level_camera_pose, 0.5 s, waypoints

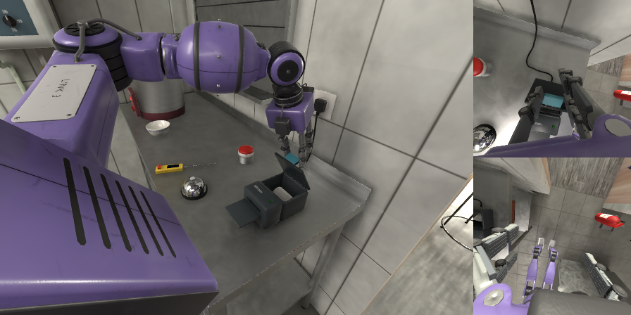R 405 165 173, 0 100 0, 53 0 -85, 128. L 165 309 490, 29 94 18, 83 -16 -53, 38. Camera 491, 0 56 83, 100 0 0
R601541293500600500553500415128 L541577373529594518583484447038

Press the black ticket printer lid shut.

L530585366554577534577471443029
